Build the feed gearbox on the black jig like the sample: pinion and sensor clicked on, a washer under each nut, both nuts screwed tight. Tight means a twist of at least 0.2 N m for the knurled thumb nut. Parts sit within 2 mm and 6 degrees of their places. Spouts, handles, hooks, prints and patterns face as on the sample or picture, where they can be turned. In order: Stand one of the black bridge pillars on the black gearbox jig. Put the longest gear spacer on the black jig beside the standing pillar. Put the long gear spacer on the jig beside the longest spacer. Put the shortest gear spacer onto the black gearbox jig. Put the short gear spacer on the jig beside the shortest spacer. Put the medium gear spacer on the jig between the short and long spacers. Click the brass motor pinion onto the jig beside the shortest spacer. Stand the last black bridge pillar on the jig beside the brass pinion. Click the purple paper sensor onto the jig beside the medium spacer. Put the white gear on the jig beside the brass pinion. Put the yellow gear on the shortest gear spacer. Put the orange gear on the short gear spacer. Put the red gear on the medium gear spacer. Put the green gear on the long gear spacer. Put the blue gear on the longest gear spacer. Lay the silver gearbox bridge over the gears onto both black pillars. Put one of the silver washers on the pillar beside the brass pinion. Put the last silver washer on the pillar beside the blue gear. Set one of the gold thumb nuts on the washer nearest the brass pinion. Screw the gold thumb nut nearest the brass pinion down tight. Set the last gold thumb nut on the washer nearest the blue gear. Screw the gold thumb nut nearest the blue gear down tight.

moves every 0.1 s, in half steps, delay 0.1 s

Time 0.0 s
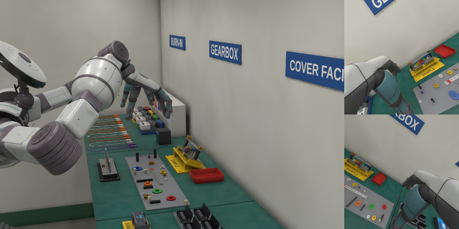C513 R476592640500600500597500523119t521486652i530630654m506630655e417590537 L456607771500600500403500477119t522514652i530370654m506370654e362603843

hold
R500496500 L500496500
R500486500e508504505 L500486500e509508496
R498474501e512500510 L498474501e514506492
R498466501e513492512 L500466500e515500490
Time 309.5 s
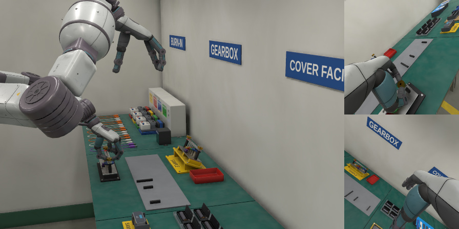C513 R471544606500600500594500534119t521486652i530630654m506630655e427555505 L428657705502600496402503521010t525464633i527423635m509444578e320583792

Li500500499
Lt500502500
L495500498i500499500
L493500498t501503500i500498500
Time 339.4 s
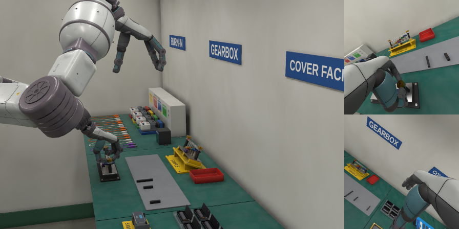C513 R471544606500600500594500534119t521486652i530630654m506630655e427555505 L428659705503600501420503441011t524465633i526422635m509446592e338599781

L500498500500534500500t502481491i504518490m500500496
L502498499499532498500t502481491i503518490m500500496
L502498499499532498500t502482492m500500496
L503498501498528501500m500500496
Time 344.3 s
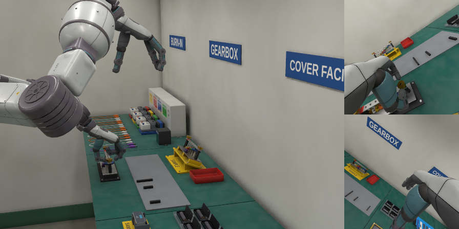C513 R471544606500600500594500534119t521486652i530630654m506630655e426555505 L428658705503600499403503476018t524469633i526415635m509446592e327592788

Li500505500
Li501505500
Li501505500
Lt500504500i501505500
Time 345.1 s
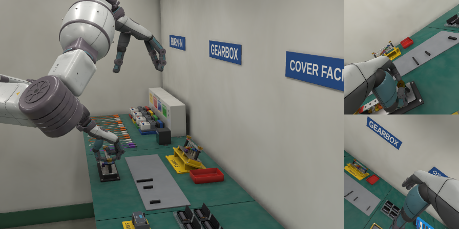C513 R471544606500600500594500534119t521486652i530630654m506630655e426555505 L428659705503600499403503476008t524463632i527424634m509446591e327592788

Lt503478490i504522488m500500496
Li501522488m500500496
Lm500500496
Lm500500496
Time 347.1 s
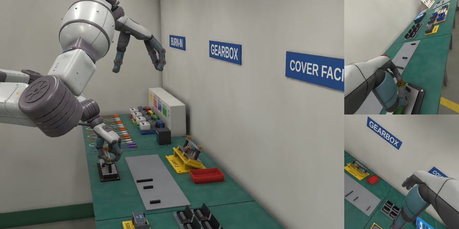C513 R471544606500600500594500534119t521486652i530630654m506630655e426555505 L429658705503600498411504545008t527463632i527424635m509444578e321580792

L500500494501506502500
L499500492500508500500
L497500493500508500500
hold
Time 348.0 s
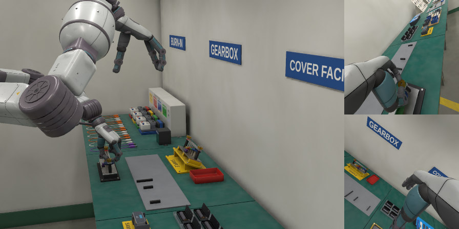C513 R471544606500600500594500534119t521486652i530630654m506630655e426555505 L429658705502600497416503553008t525462632i527425635m509444578e322579792

L493500488501536502500
L493498488501532502500
L491500486501528502500
L491500488500524500500
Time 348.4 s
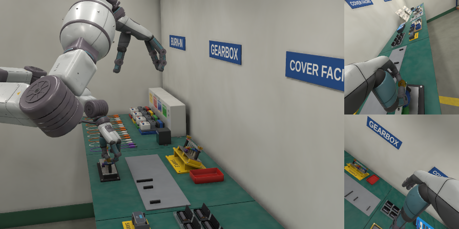C513 R472544606500600500594500534119t521486652i530630654m506630655e427555505 L430658705501600497430503572008t526462632i527425635m509444578e325576792

L491500488500520500500
L495500491501514502500
hold
hold
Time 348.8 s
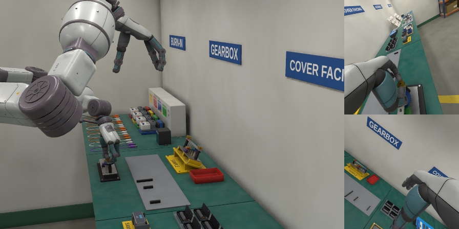C513 R471544606500600500594500534119t521486652i530630654m506630655e426555505 L430658704501600496441504580008t525463632i527425635m509444578e327576791

hold
L499498498500500500500
hold
hold
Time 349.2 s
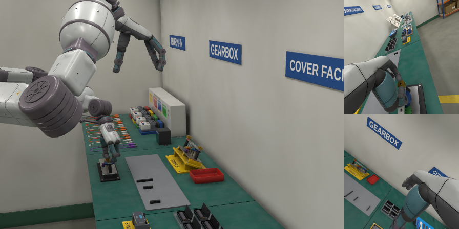C513 R471544606500600500594500534119t521486652i530630654m506630655e426555505 L430658704501600496441504581008t526463632i528425635m509444578e327577791

hold
L500500500500500500500
hold
hold
hold
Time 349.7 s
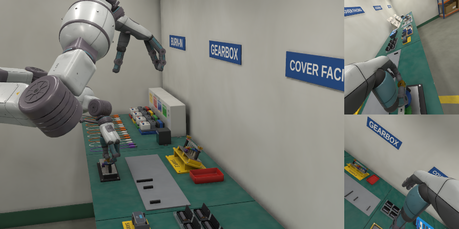C513 R471544606500600500594500534119t521486652i530630654m506630655e426555504 L430658704502600496441504581008t526463632i528425635m509444578e327577791

Lt501479490i503520488
Lt500489496i501511495
Lt500501500i500501500
Li499500500
Li501500500
Lt500500499i501500499
Lt500501499i501499499
Lt499506501i499495499m500500502
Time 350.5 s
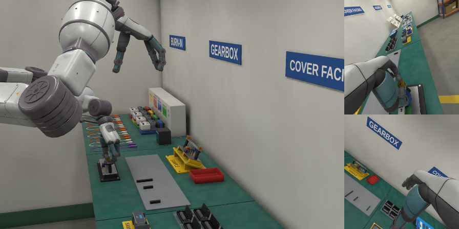C513 R471544606500600500594500534119t521486652i530630654m506630655e426555505 L430658705502600496441504581011t526464633i528423636m509444578e327577791

Lt498508500i498491499m500501507
Lt498505500i498493500m500502509
Lt499500500m500502509
Lt499497501i499500501m500500507
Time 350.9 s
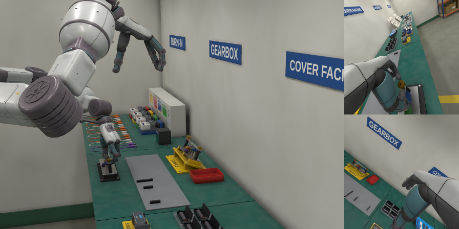C513 R471544606500600500594500534119t521486652i530630654m506630655e426555505 L430658704501600496441504581022t525472633i526415634m509445585e327577791

hold
Lm500499503
Lt500499500
Lm500500501
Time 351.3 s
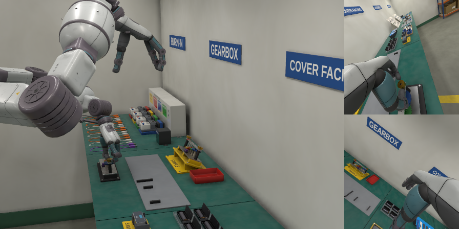C513 R471544606500600500594500534119t521486652i530630654m506630655e426555505 L430658704501600496441504581018t524469634i525414635m509445593e327577791

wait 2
L497500497501494502500
L493500494503482501500
L494500496503474501500
L496500500500470500500
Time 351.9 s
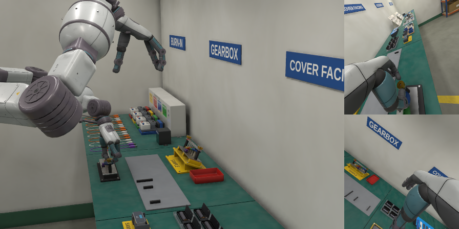C513 R471544606500600500594500534119t521486652i530630654m506630655e426555505 L429658704501600497436503577018t524468633i525415635m509445593e326576791

L498500501500466500500
L498500501502464499500
L498500501502464499500
L496500501499464498500
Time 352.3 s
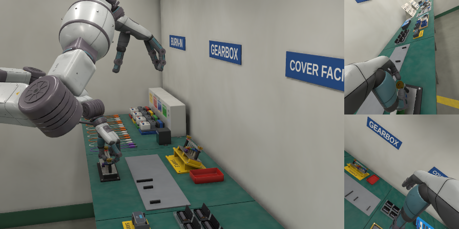C513 R471544606500600500594500534119t521486652i530630654m506630655e426555505 L428658704501600498420502559018t524468633i525415635m509445593e324577792

L496500501499464498500e491512499
L498500501502466499500
L499498498502470499500
L499498498500472500500
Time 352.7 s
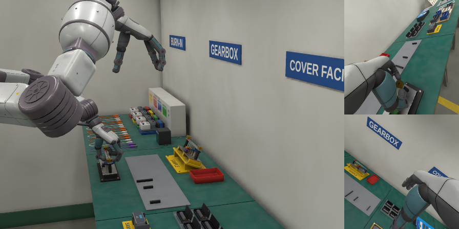C513 R471544606500600500594500534119t521486652i530630654m506630655e426555505 L428658704501600498406502534018t524468633i525415635m509445593e322581792

L499500498500480500500
L500500500502490499500
hold
hold
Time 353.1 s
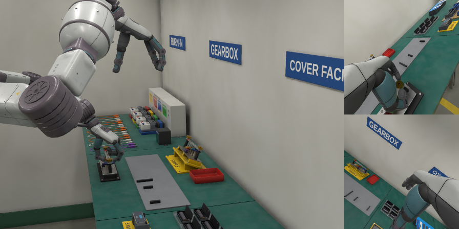C513 R471544606500600500594500534119t521486652i530630654m506630655e427555505 L428658704502600499403502522018t524468633i525415635m509445593e322583791

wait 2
L501502504t500499500i500502500
L505502507t500496500i500505500
L504502505i501505500
Lt500497500i501505500
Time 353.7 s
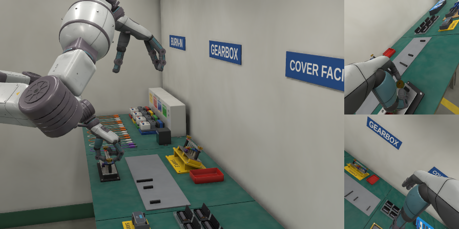C513 R471544606500600500594500534119t521486652i530630654m506630655e427555505 L428658704502600499403502522016t524467634i525417635m509445593e322583791

Lt500498500i501505500
L500500500500502500500t500498500i500505500
L500500500500512500500t500499498i500504498
L500500500500522500500t501489495i502512494m500500497
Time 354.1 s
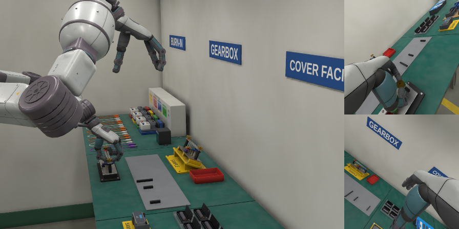C513 R471544606500600500594500534119t521486652i530630654m506630655e427555505 L428658705502600499403502523010t524464634i526422636m509445593e322583791

L502500499500526500500t502481491i504519489m500501496
L499500498498524501500t502479490i504521488m500500496
L499498498498522501500t502477490i504522488m500500496e503480503
L499498498500522500500m500500496
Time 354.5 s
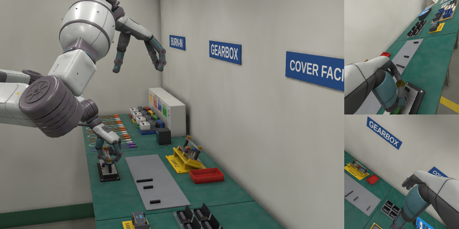C513 R471544606500600500594500534119t521486652i530630654m506630655e427555505 L428659705502600499408502539007t525462632i529424635m509446589e322580792

L498498494500522500500m500500496
L500498500500494500500i501523487m500500496
hold
Lm500500496
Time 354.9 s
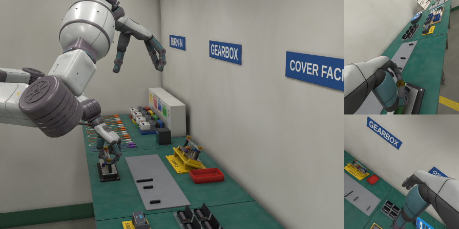C513 R471544606500600500594500534119t521486652i530630654m506630655e427555505 L429659705501600498411502545007t526462633i529424635m509446584e322578792

hold
hold
L500500500500516500500t503478489m500499498
L500500500500532500500
